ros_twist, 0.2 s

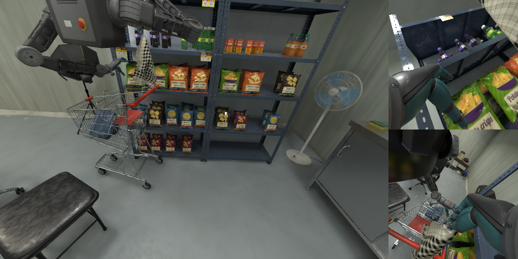R 319 -37 1424, 0 0 -100, -27 96 0, 0, tips 14 43 125, 21 51 126, 3 48 126, -12 47 121. L 351 208 1155, 86 2 -50, -50 0 -86, 96, tips 15 12 123, 21 -106 124, 4 -106 125, -13 -107 122. Base. Camera -623 -875 1438, 77 32 -55, 42 -91 6

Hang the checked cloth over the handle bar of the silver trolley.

right_twist: {linear: {x: -0.031, y: 0.118, z: 0.000}, angular: {x: 0.00, y: 0.00, z: 0.00}}
right_gripper: {position: 0.000}
right_thumb: {thumb_x: 0.000, thumb_y: 0.000, thumb_z: 0.000}
right_index: {index_x: 0.000, index_y: 0.000, index_z: 0.000}
right_middle: {middle_x: 0.000, middle_y: 0.000, middle_z: 0.000}
right_ring: {ring_x: 0.000, ring_y: 0.000, ring_z: 0.000}
left_twist: {linear: {x: 0.000, y: 0.000, z: 0.000}, angular: {x: 0.00, y: 0.00, z: 0.00}}
left_gripper: {position: 0.096}
left_thumb: {thumb_x: 0.000, thumb_y: 0.000, thumb_z: 0.000}
left_index: {index_x: 0.000, index_y: 0.000, index_z: 0.000}
left_middle: {middle_x: 0.000, middle_y: 0.000, middle_z: 0.000}
left_ring: {ring_x: 0.000, ring_y: 0.000, ring_z: 0.000}
cmd_vel: {linear: {x: 0.000, y: 0.000}, angular: {z: 0.00}}
